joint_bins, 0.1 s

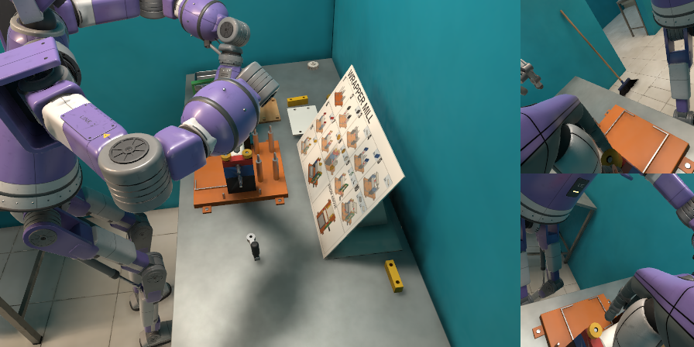R joints 116 77 -96 110 126 -78 -77, 365 -262 233, 0 0 -100, -27 96 0, 26, tips 15 19 124, 15 75 125, 7 43 74, -10 40 66. L joints 104 16 -94 80 120 -71 -76, 423 -60 156, -1 1 -100, 67 74 0, 8, tips 16 -31 124, 15 -63 126, 6 -45 63, -10 -43 55. Torso joints 467. Base. Camera 159 -988 878, 25 66 -71, 90 -42 -7

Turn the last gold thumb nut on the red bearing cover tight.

128 128 128 128 128 128 128 68 128 128 128 128 128 128 128 128 128 128 128 128 128 123 129 121 129 118 115 0 128 128 128 128 128 128 128 128 128 128 128 128 128 128 128 128
